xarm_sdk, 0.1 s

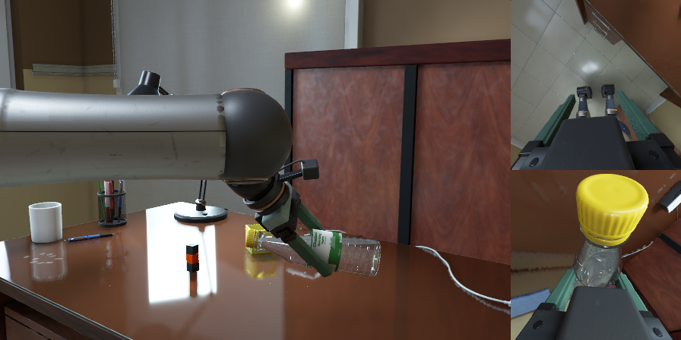R 399 -688 875, 23 -66 -72, 85 -23 48, 59. L 410 -25 1111, 0 0 -100, 0 -100 0, 80. Camera -397 -487 1138, 98 -11 -15, -11 -99 0
right.set_servo_cartesian([399.3, -688.2, 874.8, 146.2, 30.3, 55.9])
right.set_gripper_position(630)
left.set_servo_cartesian([410.4, -25.2, 1110.5, 180.0, 0.0, 0.1])
left.set_gripper_position(850)

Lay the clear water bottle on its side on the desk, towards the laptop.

right.set_servo_cartesian([373.4, -732.9, 856.7, 160.7, 41.2, 67.0])
right.set_gripper_position(526)
left.set_servo_cartesian([410.3, -25.0, 1110.6, 180.0, 0.0, 0.1])
